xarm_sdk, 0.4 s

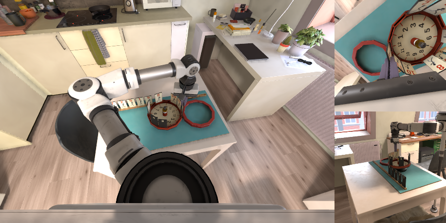R 665 -87 914, 0 0 -100, 10 100 0, 2. Base. Head 0 54. Camera 243 0 1421, 59 0 -81, 0 -100 0
arm.set_servo_cartesian([664.8, -86.6, 914.4, -180.0, -0.2, 174.4])
arm.set_gripper_position(17)
base.move(0.0, 0.0, 0.0)
head.move(0.0, 54.2)

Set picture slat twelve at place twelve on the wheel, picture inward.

arm.set_servo_cartesian([664.9, -81.5, 909.2, -180.0, -0.2, 174.4])
arm.set_gripper_position(2)
